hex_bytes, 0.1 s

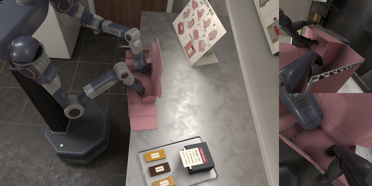R -22 1100 750, -29 96 3, 94 28 19, 82, tips 16 -2 124, 21 96 125, 4 93 125, -12 96 122, -28 97 106. L 51 1106 912, 44 88 19, 6 -24 97, 0, tips 16 -38 124, 21 -53 125, 4 -50 124, -13 -48 122, -28 -50 110. Base. Camera 1130, 2 83 56, 100 -2 0

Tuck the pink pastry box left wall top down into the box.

7E47B177E7F67D07720008017967D280085E7DA8028667BF8018607E080083C7D97FC7FE806800800800FFF800800800800800800800800800800800800800800800800800800
